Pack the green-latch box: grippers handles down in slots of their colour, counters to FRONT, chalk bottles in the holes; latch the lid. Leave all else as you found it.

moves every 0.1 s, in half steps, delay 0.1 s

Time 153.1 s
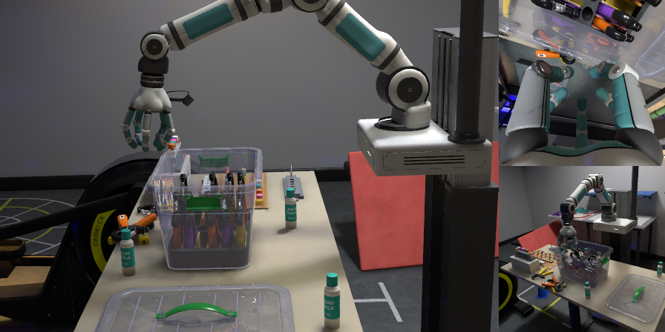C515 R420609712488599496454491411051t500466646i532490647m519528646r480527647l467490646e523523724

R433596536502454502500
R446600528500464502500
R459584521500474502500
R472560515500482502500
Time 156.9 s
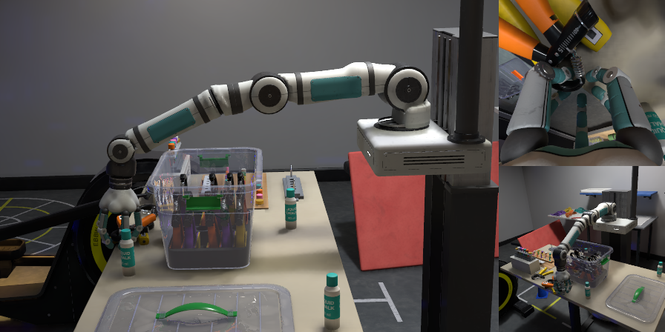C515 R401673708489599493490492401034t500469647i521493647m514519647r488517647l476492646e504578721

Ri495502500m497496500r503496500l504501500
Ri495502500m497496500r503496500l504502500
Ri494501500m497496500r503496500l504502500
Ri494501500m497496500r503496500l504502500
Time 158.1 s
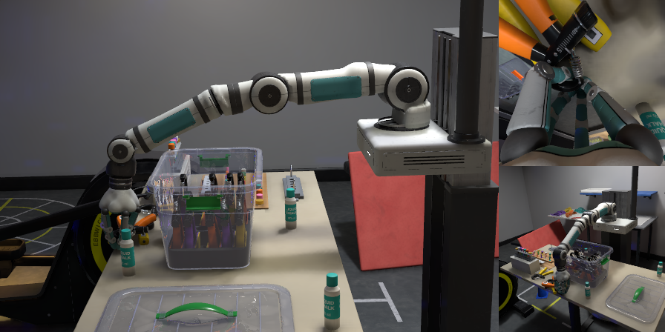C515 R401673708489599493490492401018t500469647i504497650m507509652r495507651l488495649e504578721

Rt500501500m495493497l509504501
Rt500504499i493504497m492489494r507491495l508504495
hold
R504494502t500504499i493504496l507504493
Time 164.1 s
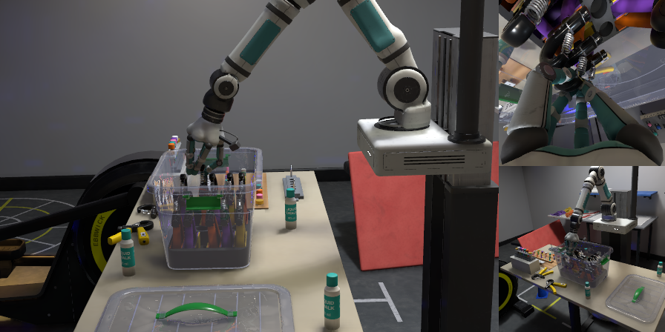C515 R452633734463592507407463495015t500471647i503496649m507507651r495506651l490495648e547502729

hold
hold
Rm492491495
Rt500501499i502503500m497497498r502499498l500502497
R502498502t500498500i518498501m506510499r493512500l488498499
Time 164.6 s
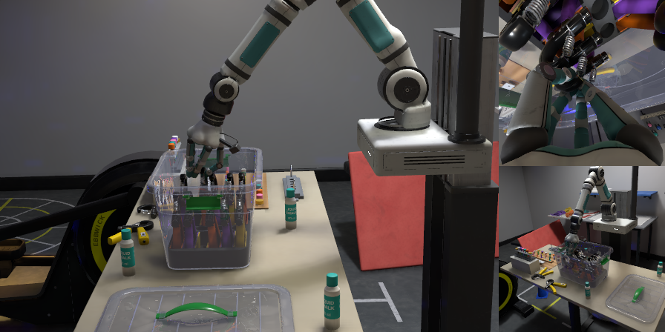C515 R452633734463592507407463495015t500471647i503496649m507507652r495506651l490495648e547502729

Rt500496500i527494499m512518496r486521497l479495498
Rt500496500i528493498m512519497r488518497l480495500
Rt500496500m510514497r490514497l486496500
hold
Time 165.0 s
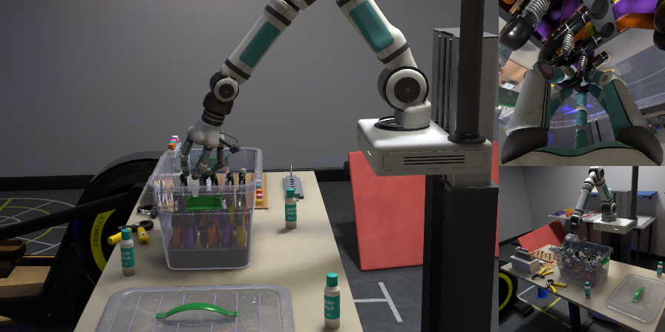C515 R452633734463593507407463495046t500466646i529490647m518525648r483523647l470490647e547502729

Ri504499499r497504499
Rl499500500
R503500504
hold
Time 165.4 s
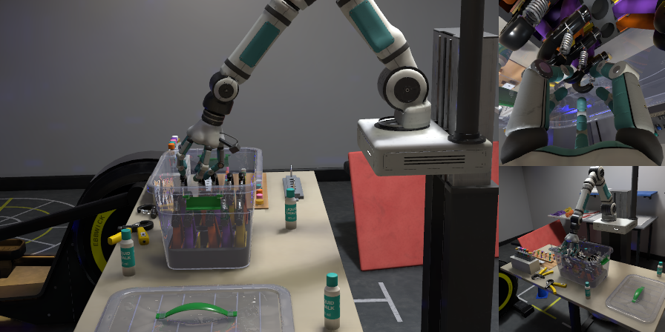C515 R452633734463593507407463495052t500466646i532489646m520527647r480527646l467490647e547502729

R502498504
R502500504
R502500504
hold
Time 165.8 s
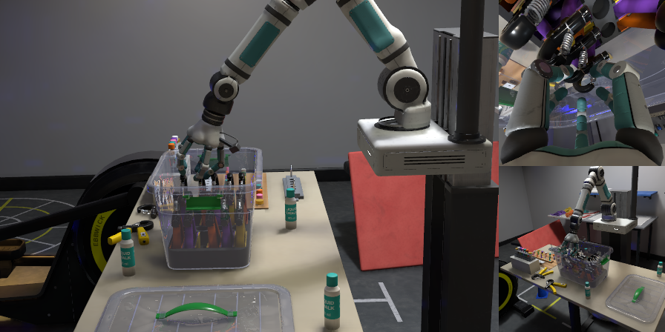C515 R452633734463593507407463495052t500466646i532489646m520527647r480527646l467490647e547502730

R502500504t500500501
hold
R502500504
R501500506
Rt500499500
R502500504
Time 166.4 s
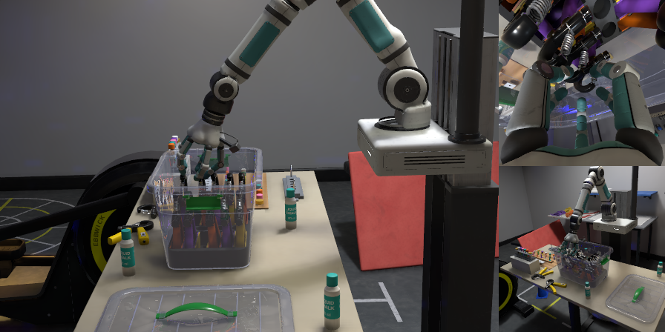C515 R452633735463593507407463495052t500466647i533489646m520527647r480527646l467490647e547502730

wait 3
R503500504t500495500i503499500m502503500r498503500l497499500
R505500507t500491500i506498500m504506500r496506500l494498500
R505500507t500490500l494498500
Rt500491500i504499500
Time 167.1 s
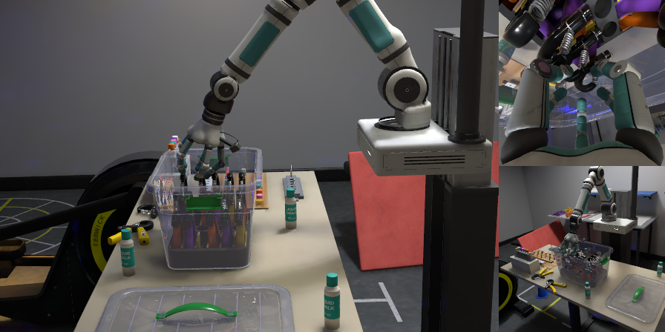C515 R452632736463593507407463495063t500460646i537488646m523532647r477532646l463488647e547502730

Rt500495500
Rt500501500
Rt500503500
Rt500503500
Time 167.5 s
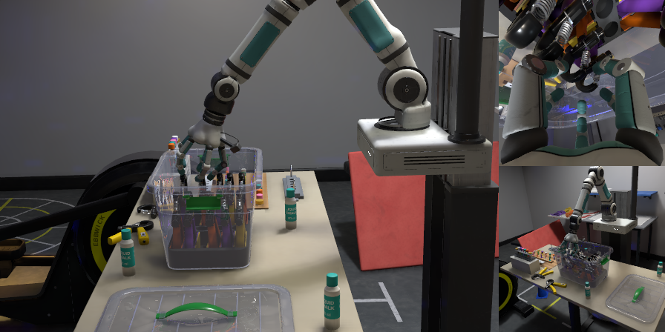C515 R452633736463593507407463495067t500457646i539487646m524533647r476533646l461488647e547502730

Rt500502500
hold
R502494502t500498500i503499500m502502499r498502500l498499500
R502474502t500494500i506498500m504505499r496505500l494498500
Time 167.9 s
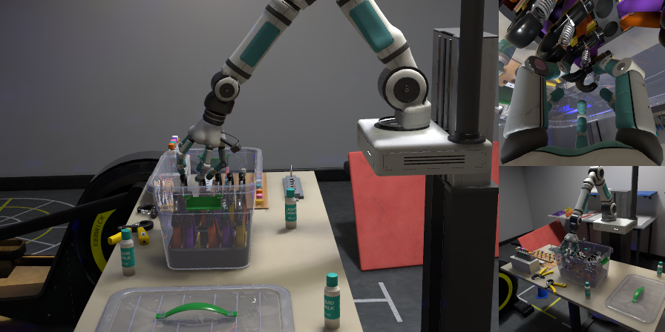C515 R452633736463593507407463495066t500459646i539487646m524533647r476533646l461488647e547502730

R499450508500500498500t500494500i506498500m504505500r496505500l494498500
R487426525499498492500
R472414545498498486500
R458414565498496484500i501500500
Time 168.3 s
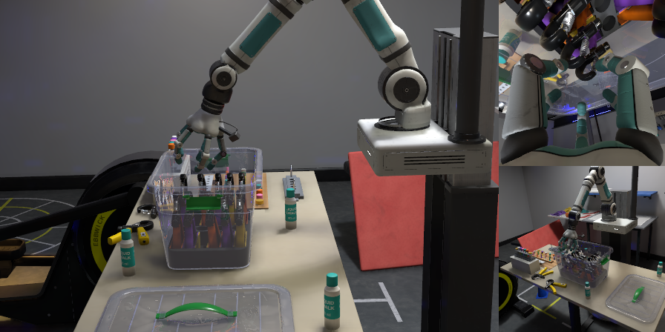C515 R450621739466594507406467495078t500453646i545485646m528538647r472538647l455486647e552499732

R450422579498494482500
R445446592498492484500
R439474602499492488500
R437506603499492490500
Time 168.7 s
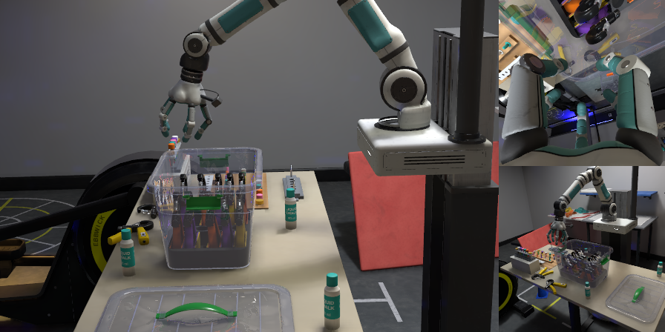C515 R439607756478597504403478490079t500453646i545485646m528538647r472538647l455485647e542505739

R440534600499492490500
R447564586500492486500
R455586569500494484500
R463598558498496484500
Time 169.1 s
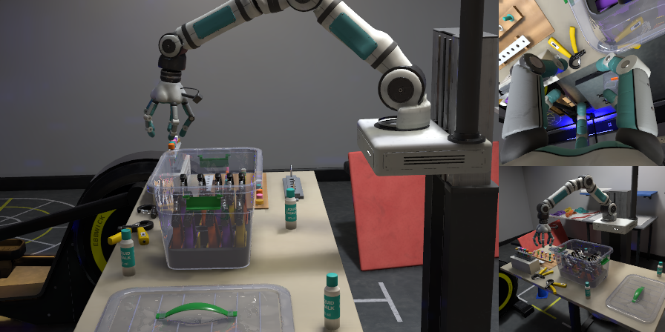C515 R427617776488599502402489485079t500453646i545485646m528538647r472538647l455485647e525524749

R470596551498496486500
R477578540497496488500
R485554526499498492500
R492526513
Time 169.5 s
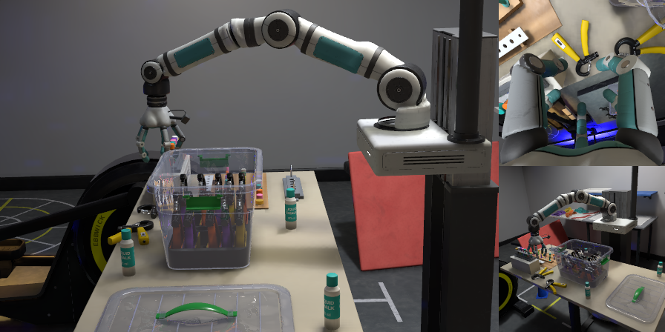C515 R421636786500600500402499482079t500453646i545485646m528538647r472538647l455485647e514546756

hold
hold
R502498498
hold
